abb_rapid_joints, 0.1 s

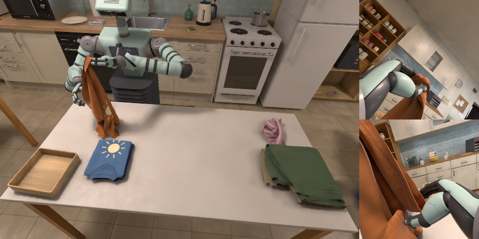R joints 40 31 -17 128 44 -81 115, 549 -78 1005, 39 79 -47, 92 -38 12, 48, tips 13 9 105, 18 69 105, 3 70 105. L joints 84 57 -54 124 154 61 -24, 543 6 1229, 36 -92 17, -87 -39 -29, 0, tips 13 -36 103, 17 -46 105, 4 -45 104. Torso joints 187. Base. Camera 1262 443 1610, -72 -4 -70, -8 100 2
T_ROB_R: MoveAbsJ [40.3,31.0,-16.8,127.6,44.2,-81.5,115.3], vmax, fine, tool0;
T_ROB_R: g_MoveTo 47.8;
T_ROB_R: Set_thumb [12.8,9.3,104.7];
T_ROB_R: Set_index [17.7,69.5,105.0];
T_ROB_R: Set_middle [3.4,69.8,105.3];
T_ROB_L: MoveAbsJ [83.9,57.0,-53.7,124.0,154.2,60.6,-24.2], vmax, fine, tool0;
T_ROB_L: g_MoveTo 0.0;
T_ROB_L: Set_thumb [13.2,-36.2,103.1];
T_ROB_L: Set_index [17.4,-46.3,105.3];
T_ROB_L: Set_middle [4.2,-44.7,103.8];
Set_torso [187.4];
Set_base [0.0,0.0,0.0];

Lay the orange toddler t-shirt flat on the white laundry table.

T_ROB_R: MoveAbsJ [40.5,30.7,-17.0,127.1,43.8,-81.1,115.1], vmax, fine, tool0;
T_ROB_R: g_MoveTo 47.2;
T_ROB_R: Set_thumb [12.9,10.1,104.7];
T_ROB_R: Set_index [17.7,68.6,105.0];
T_ROB_R: Set_middle [3.4,68.3,105.3];
T_ROB_L: Set_thumb [16.9,-65.2,85.9];
T_ROB_L: Set_index [16.1,-23.3,93.0];
T_ROB_L: Set_middle [4.2,-36.8,99.7];
Set_base [0.0,-0.2,0.0];
